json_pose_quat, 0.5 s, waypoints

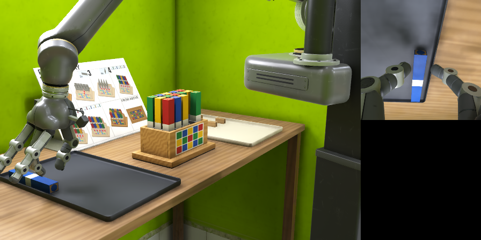R 366 589 75, 11 10 -99, -41 91 4, 34, tips 0 -30 176, 30 125 157, 0 28 178, -30 125 157. Base. Camera -644 863 433, 82 -53 -24, -54 -84 0
{"arm": {"position": [0.366, 0.589, 0.075], "rotation": [0.066, -0.206, 0.976, 0.036], "gripper": 0.034, "thumb": [0.000, -0.030, 0.176], "index": [0.030, 0.125, 0.157], "middle": [0.000, 0.028, 0.178], "ring": [-0.030, 0.125, 0.157]}, "base": [0.000, 0.000, 0.000]}

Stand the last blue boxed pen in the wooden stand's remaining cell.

{"arm": {"position": [0.366, 0.589, 0.055], "rotation": [0.066, -0.206, 0.976, 0.035], "gripper": 0.029, "thumb": [0.000, -0.029, 0.176], "index": [0.030, 0.125, 0.156], "middle": [0.000, 0.026, 0.178], "ring": [-0.030, 0.125, 0.156]}}
